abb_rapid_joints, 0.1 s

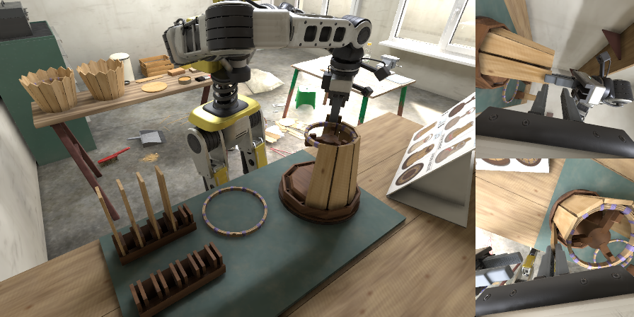R joints 109 21 -103 96 -72 81 49, 423 -35 219, -1 3 -100, 40 -92 -3, 5. L joints 42 61 -67 128 9 5 -39, 393 37 233, 40 -92 0, 0 0 100, 26. Torso joints 468. Base. Camera 702 -682 568, -57 57 -59, 72 70 -1
T_ROB_R: MoveAbsJ [108.7,20.6,-102.8,96.2,-71.8,80.9,49.0], vmax, fine, tool0;
T_ROB_R: g_MoveTo 4.9;
T_ROB_L: MoveAbsJ [42.0,61.3,-67.2,127.5,9.1,5.2,-38.7], vmax, fine, tool0;
T_ROB_L: g_MoveTo 25.8;
Set_torso [468.5];
Set_base [0.0,0.0,0.0];

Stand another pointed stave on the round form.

T_ROB_R: MoveAbsJ [108.5,20.6,-102.9,96.4,-71.9,80.7,49.1], vmax, fine, tool0;
T_ROB_R: g_MoveTo 19.9;
Set_base [-0.2,0.0,0.0];
